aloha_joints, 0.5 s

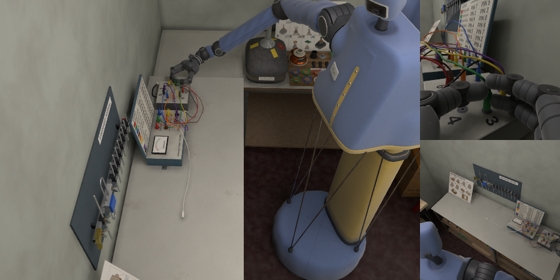R joints -4 66 -28 69 15 56 151, 691 -697 895, 78 63 -5, 63 -77 5, 0, tips 0 -14 160, 15 3 161, -15 11 162. Torso joints 862. Base. Camera 898 1048 2503, -14 -62 -77, -97 24 -2
[-0.074, 1.148, -0.497, 1.203, 0.267, 0.974, 2.638, 0.00, 0.000, -0.014, 0.160, 0.015, 0.003, 0.161, -0.015, 0.011, 0.162, 0.862, 0.000, 0.000, 0.000]

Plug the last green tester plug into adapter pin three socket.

[-0.055, 1.131, -0.511, 1.174, 0.254, 0.989, 2.623, 0.00, 0.000, -0.007, 0.155, 0.015, -0.001, 0.158, -0.015, 0.004, 0.158, 0.861, 0.000, 0.000, 0.000]
